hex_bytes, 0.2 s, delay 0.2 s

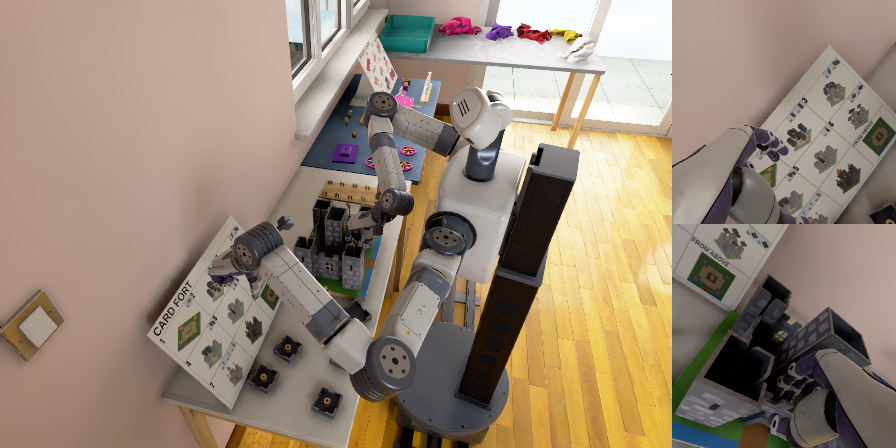R 52 943 989, 0 100 4, -91 -1 41, 16, tips 15 31 124, 24 63 126, 7 62 125, -10 40 63, -22 40 58. L -235 763 671, 0 100 0, 83 0 -56, 74, tips 15 -3 124, 24 -91 126, 7 -91 125, -10 -40 66, -21 -39 59. Base. Camera 1060, -1 65 76, 100 2 0

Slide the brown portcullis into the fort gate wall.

8008007E4800800800D3A80080080080080080080080080080080080080A7F38098008008008008008003BB800800800800800800800800800800800800800800800800800800
